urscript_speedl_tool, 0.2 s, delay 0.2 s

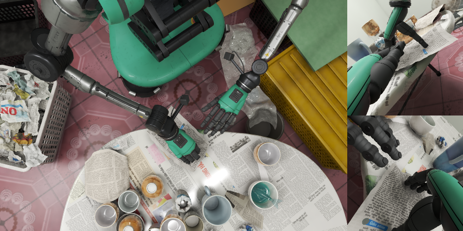R 46 962 41, 2 100 -2, 74 -2 -67, 94, tips 16 -8 124, 21 101 125, 4 101 125, -12 101 122, -28 101 104. L 154 960 153, -31 90 -32, 53 44 72, 28, tips 55 -104 74, 26 -141 100, 5 -153 102, -17 -145 97, -39 -122 87. Camera 1375, 0 99 15, 100 0 0

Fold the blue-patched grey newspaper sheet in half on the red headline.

speedl(in_tool([0.003, -0.002, -0.001, 0.00, 0.00, 0.00]), a=5) # right
rq_move(49) # right
set_thumb([0.000, 0.000, 0.000]) # right
set_index([0.000, 0.000, 0.000]) # right
set_middle([0.000, 0.000, 0.000]) # right
set_ring([0.000, 0.000, 0.000]) # right
set_little([0.000, 0.000, 0.000]) # right
speedl(in_tool([0.001, 0.000, 0.002, 0.00, 0.00, 0.00]), a=5) # left
rq_move(180) # left
set_thumb([0.000, 0.000, 0.000]) # left
set_index([0.000, 0.000, 0.000]) # left
set_middle([0.000, 0.000, 0.000]) # left
set_ring([0.000, 0.000, 0.000]) # left
set_little([0.000, 0.000, 0.000]) # left
